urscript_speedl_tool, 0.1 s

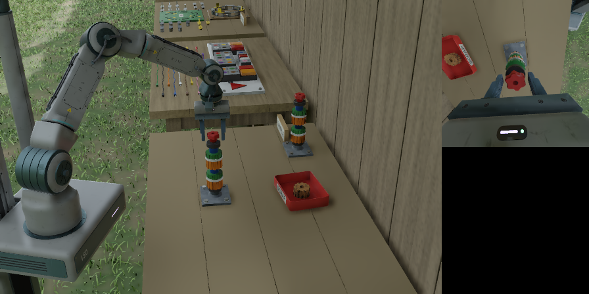R -45 772 1576, 1 100 1, -100 1 -3, 54. Base. Camera 1006, -1 46 89, 100 3 0

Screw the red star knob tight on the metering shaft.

speedl(in_tool([0.000, -0.003, -0.004, 0.00, -0.02, -2.10]), a=5)
rq_move(131)
set_base([0.000, 0.000, 0.00])
